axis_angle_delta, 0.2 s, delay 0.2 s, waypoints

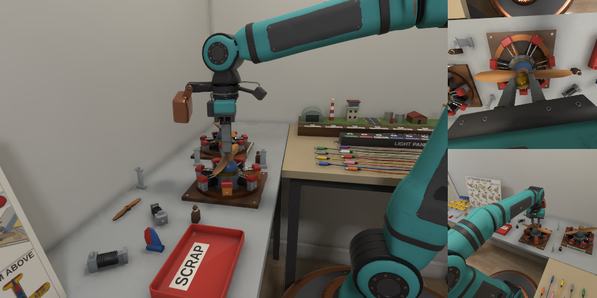R 318 295 120, 0 0 -100, -89 45 0, 26. Camera -307 548 341, 88 -34 -32, -37 -93 -3

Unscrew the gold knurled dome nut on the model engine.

position: 0.0 0.0 0.0; rotation: 0.00 0.00 1.00 56.6; gripper: 0.0
